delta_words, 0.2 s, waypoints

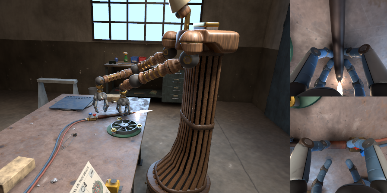R -405 726 1795, 0 100 0, -92 0 40, 76, tips 0 -48 179, 47 0 179, 0 48 179, -47 0 178. L -197 802 1879, 1 100 1, -91 1 41, 35, tips 0 30 177, 24 -6 176, 5 -25 176, -27 5 175. Base. Camera 1571, 1 31 95, 100 -3 0

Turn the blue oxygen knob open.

R left 1 up 5 tipaway 0i500499500m500500500r500500500 L up 2 tipaway 0 close 15t503475485i471524480m477529480r523477486 B500500500
